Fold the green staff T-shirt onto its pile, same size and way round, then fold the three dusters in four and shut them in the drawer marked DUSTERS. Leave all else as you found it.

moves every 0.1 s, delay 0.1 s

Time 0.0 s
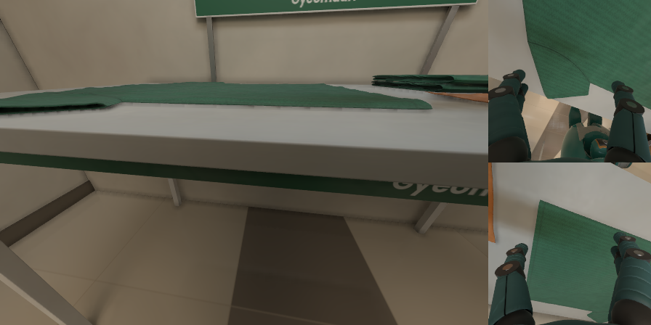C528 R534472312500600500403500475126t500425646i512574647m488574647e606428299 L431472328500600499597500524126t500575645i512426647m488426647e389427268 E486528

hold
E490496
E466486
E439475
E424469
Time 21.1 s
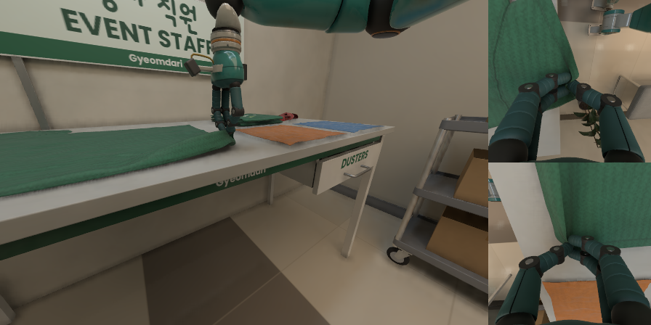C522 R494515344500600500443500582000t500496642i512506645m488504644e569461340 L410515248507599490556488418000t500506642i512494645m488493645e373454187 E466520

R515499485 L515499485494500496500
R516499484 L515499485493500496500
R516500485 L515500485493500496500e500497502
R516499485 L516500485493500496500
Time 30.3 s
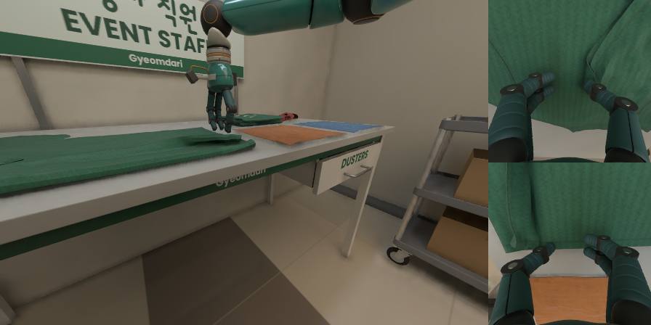C522 R486515365501600499444501583043t500469646i512530647m488530647e557455342 L369515317500600500557500418043t500531646i512470647m488470647e388459245 E466520

R499490502501500501500 L499491501
R499493501 L499494500
R500495501 L500496500
R500497500
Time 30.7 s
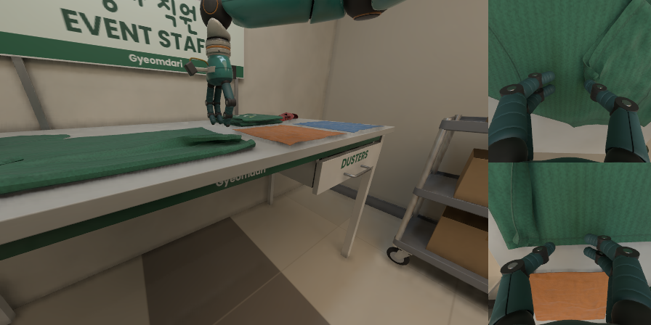C522 R486511365500600500444500583044t500469646i512530647m488530647e557454341 L369512317500600500557500418044t500531646i512470647m488470647e389458246 E466520

L500499500
hold
hold
R501500498
R502500495
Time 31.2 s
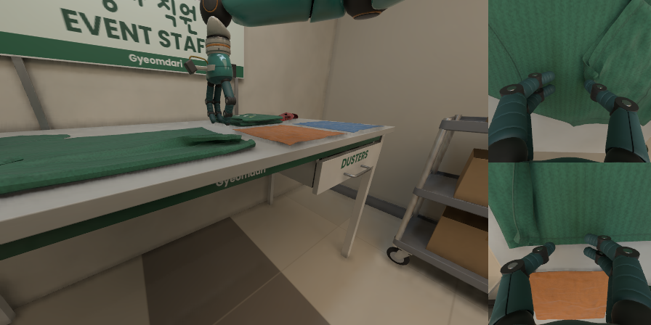C522 R486511365500600500444500583044t500469646i512530647m488530647e557454341 L369511317500600500557500418044t500531646i512470647m488470647e389458246 E466520

R502500492
R503500490
R504500489
R505501487
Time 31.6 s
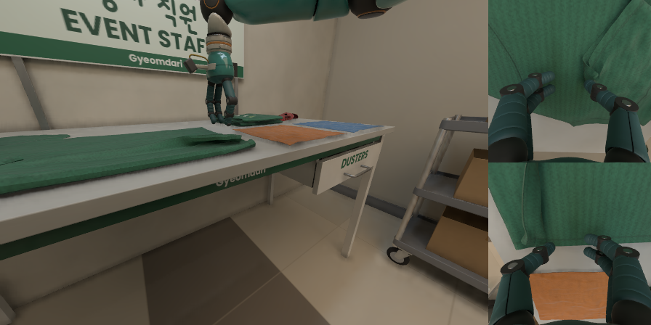C522 R487511361500600500444500583044t500469646i512530647m488530647e560453341 L369511317500600500557500418044t500531646i512470647m488470647e389458246 E466520

R505501486
R505500485
R505500484
R505500484500500500500
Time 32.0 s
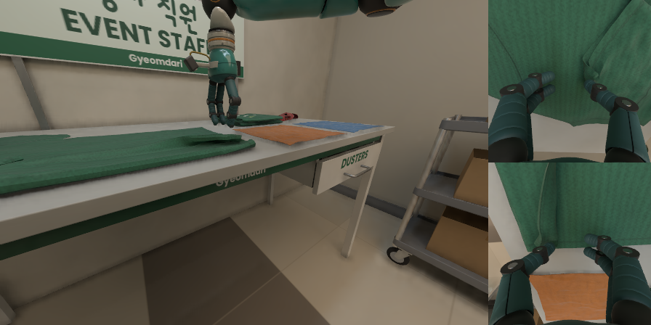C522 R490511353500600500444500583044t500469646i512530647m488530647e563453340 L369511317500600500557500418044t500531646i512470647m488470647e389458246 E466520

R505501485
R505501486
R504501487
R504502489
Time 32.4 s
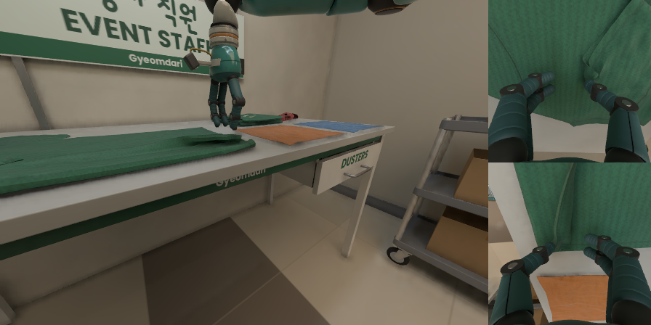C522 R492512348500600500444500583044t500469646i512530647m488530647e566452340 L369511317500600500557500418044t500531646i512470647m488470647e389458246 E466520

R503510491e504499499
R503517492
R502518494
R501516498
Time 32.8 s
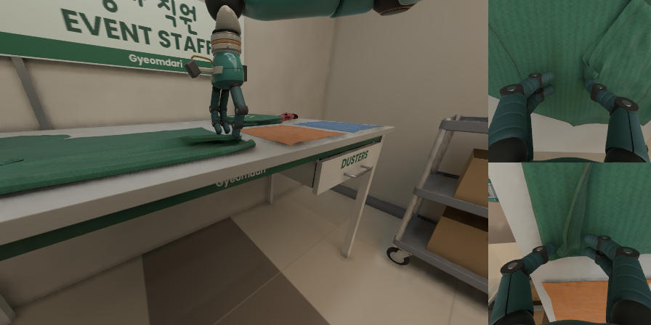C522 R493518345500600500444500583044t500469646i512530647m488530647e567454340 L369512317500600500557500418044t500531646i512470647m488470647e389458246 E466520

R496510507
R493504515
R492500518
R493497518
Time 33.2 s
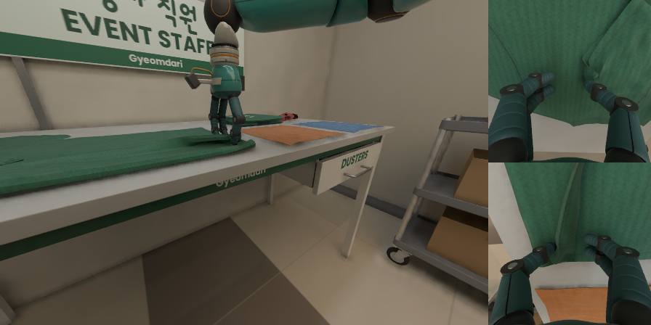C522 R491520350500600500444500583044t500469646i512530647m488530647e565455341 L369512317500600500557500418044t500531646i512470647m488470647e389458246 E466520

R493496517
R492497517
R491500517
R491501517
